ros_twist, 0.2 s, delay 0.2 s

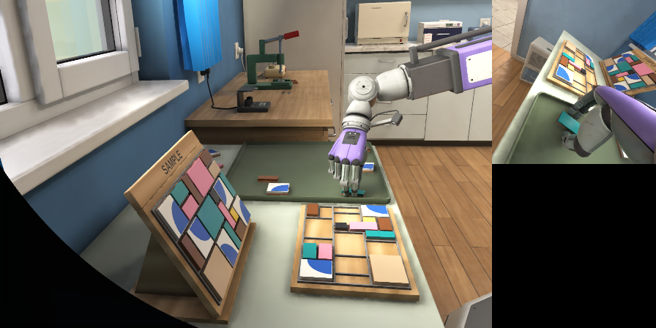R 620 134 800, 0 0 -100, 40 92 0, 33, tips 15 23 122, 24 72 123, 6 71 123, -9 32 79, -18 33 70. Base. Camera 777 1093 1205, 9 -94 -33, -100 -8 -4

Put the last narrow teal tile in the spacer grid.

twist: {linear: {x: 0.000, y: 0.000, z: 0.000}, angular: {x: 0.00, y: 0.00, z: 0.00}}
gripper: {position: 0.015}
thumb: {thumb_x: 0.000, thumb_y: 0.000, thumb_z: 0.000}
index: {index_x: 0.000, index_y: -0.003, index_z: 0.000}
middle: {middle_x: 0.000, middle_y: -0.007, middle_z: 0.000}
ring: {ring_x: 0.000, ring_y: 0.000, ring_z: 0.000}
little: {little_x: 0.000, little_y: 0.000, little_z: 0.000}
cmd_vel: {linear: {x: 0.000, y: 0.000}, angular: {z: 0.00}}
